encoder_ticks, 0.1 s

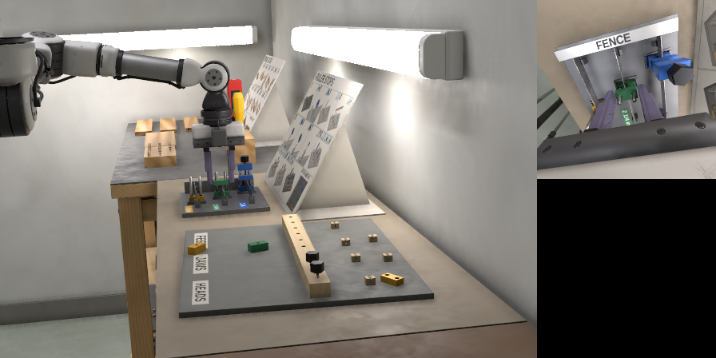R joints -92 101 99 100 80 79 -96, 619 352 58, 0 0 -100, 100 -1 0, 36. Torso joints 621. Base. Camera 511 -1314 404, 12 97 -21, 99 -14 -5
1003,3198,3180,3185,2964,2946,957,36,621,0,0,2048

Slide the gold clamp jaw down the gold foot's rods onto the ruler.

1001,3206,3170,3185,2954,2954,959,46,621,0,0,2048
